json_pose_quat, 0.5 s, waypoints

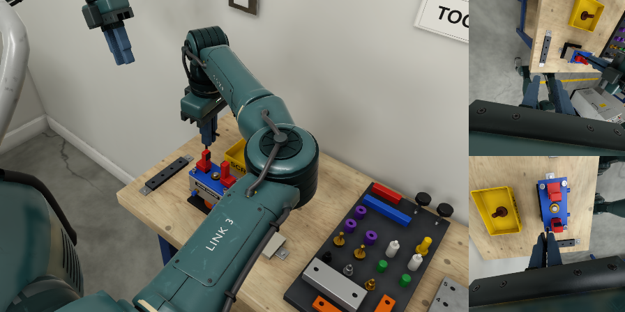R 505 60 164, -1 1 -100, -99 -11 0, 4. L 491 287 268, -9 -43 -90, 1 -90 43, 25. Base. Camera 57 -368 707, 56 45 -69, 64 -77 2
{"right": {"position": [0.505, 0.060, 0.164], "rotation": [0.002, -0.746, 0.666, 0.005], "gripper": 0.004}, "left": {"position": [0.491, 0.287, 0.268], "rotation": [0.221, 0.974, -0.006, -0.045], "gripper": 0.025}, "base": [0.000, 0.000, 0.000]}

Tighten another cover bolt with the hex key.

{"right": {"position": [0.500, 0.064, 0.163], "rotation": [0.006, -0.281, 0.960, 0.003], "gripper": 0.000}, "left": {"rotation": [0.220, 0.974, -0.006, -0.046]}}
